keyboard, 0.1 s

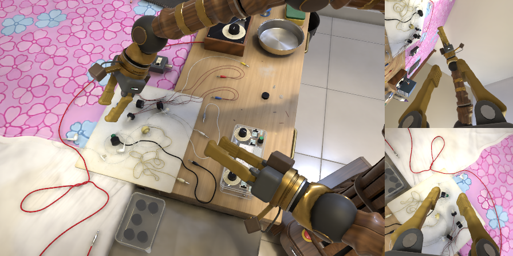R -195 587 432, -53 81 -25, -42 0 91, 38. L 48 492 271, -78 8 62, -50 -67 -55, 35. Camera 731, 0 84 54, 100 0 0

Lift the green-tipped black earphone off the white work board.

R> f8 L> d1 f8
